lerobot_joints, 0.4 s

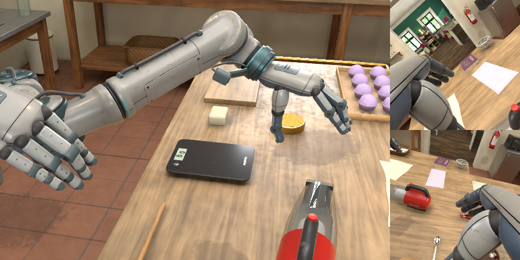R joints 147 26 65 94 -34 -56 62, 497 87 1223, -11 41 -90, 93 35 5, 93, tips 15 -10 122, 21 103 119, 4 105 123, -13 105 119, -28 101 98. L joints 99 -17 -106 92 153 -87 -29, 610 503 1143, 34 12 -93, -86 -35 -37, 93, tips 15 10 122, 21 -103 119, 4 -105 123, -12 -106 119, -29 -101 99. Torso joints 769. Camera 957 -100 1515, -64 60 -48, 68 73 0
{"right_j1.pos": 147.4, "right_j2.pos": 26.4, "right_j3.pos": 64.8, "right_j4.pos": 93.8, "right_j5.pos": -33.8, "right_j6.pos": -55.9, "right_j7.pos": 62.3, "right_grip.pos": 100, "right_thumb_x.pos": 14.8, "right_thumb_y.pos": -9.7, "right_thumb_z.pos": 122.0, "right_index_x.pos": 21.3, "right_index_y.pos": 103.4, "right_index_z.pos": 119.1, "right_middle_x.pos": 3.9, "right_middle_y.pos": 105.1, "right_middle_z.pos": 122.9, "right_ring_x.pos": -12.6, "right_ring_y.pos": 105.4, "right_ring_z.pos": 119.5, "right_little_x.pos": -28.4, "right_little_y.pos": 101.5, "right_little_z.pos": 98.4, "left_j1.pos": 99.0, "left_j2.pos": -17.1, "left_j3.pos": -105.8, "left_j4.pos": 91.7, "left_j5.pos": 153.3, "left_j6.pos": -86.8, "left_j7.pos": -29.1, "left_grip.pos": 100, "left_thumb_x.pos": 15.4, "left_thumb_y.pos": 10.1, "left_thumb_z.pos": 121.7, "left_index_x.pos": 21.3, "left_index_y.pos": -103.3, "left_index_z.pos": 119.1, "left_middle_x.pos": 3.8, "left_middle_y.pos": -104.8, "left_middle_z.pos": 122.8, "left_ring_x.pos": -12.4, "left_ring_y.pos": -105.7, "left_ring_z.pos": 119.4, "left_little_x.pos": -28.6, "left_little_y.pos": -101.3, "left_little_z.pos": 98.6, "t1.pos": 768.9}

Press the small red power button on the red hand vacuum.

{"right_j1.pos": 147.4, "right_j2.pos": 26.3, "right_j3.pos": 64.8, "right_j4.pos": 93.8, "right_j5.pos": -33.9, "right_j6.pos": -55.9, "right_j7.pos": 62.3, "right_grip.pos": 100, "right_thumb_x.pos": 14.8, "right_thumb_y.pos": -9.7, "right_thumb_z.pos": 122.0, "right_index_x.pos": 21.3, "right_index_y.pos": 103.4, "right_index_z.pos": 119.1, "right_middle_x.pos": 3.9, "right_middle_y.pos": 105.1, "right_middle_z.pos": 122.9, "right_ring_x.pos": -12.6, "right_ring_y.pos": 105.3, "right_ring_z.pos": 119.5, "right_little_x.pos": -28.4, "right_little_y.pos": 101.5, "right_little_z.pos": 98.4, "left_j1.pos": 103.8, "left_j2.pos": -16.1, "left_j3.pos": -103.2, "left_j4.pos": 92.1, "left_j5.pos": 149.9, "left_j6.pos": -87.2, "left_j7.pos": -31.9, "left_grip.pos": 100, "left_thumb_x.pos": 15.5, "left_thumb_y.pos": 10.3, "left_thumb_z.pos": 121.7, "left_index_x.pos": 21.4, "left_index_y.pos": -103.5, "left_index_z.pos": 119.4, "left_middle_x.pos": 3.8, "left_middle_y.pos": -104.7, "left_middle_z.pos": 122.6, "left_ring_x.pos": -12.3, "left_ring_y.pos": -106.0, "left_ring_z.pos": 118.9, "left_little_x.pos": -28.5, "left_little_y.pos": -101.4, "left_little_z.pos": 98.4, "t1.pos": 769.0}
